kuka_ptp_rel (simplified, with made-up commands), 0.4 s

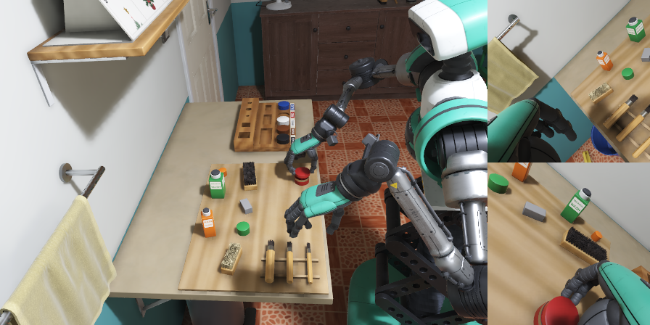R joints 71 44 -85 126 32 -79 75, 434 -48 56, 0 1 -100, 99 17 0, 45, tips 14 13 124, 23 73 125, 6 72 125, -10 43 56, -22 42 51. L joints -8 53 59 134 76 -105 11, 334 419 263, 0 -1 -100, -100 2 0, 41, tips 16 -22 124, 21 -67 125, 4 -90 125, -12 -91 122, -27 -92 108. Torso joints 239. Base. Camera 286 1014 857, 26 -77 -58, -96 -26 -8

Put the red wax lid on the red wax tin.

R: PTP_REL {A1 -0.62, A2 -0.37, A3 -0.45, A4 -0.93, A5 -0.94, A6 0.75, A7 0.07}
R: GRIP(30.3)
L: GRIP(41.2)
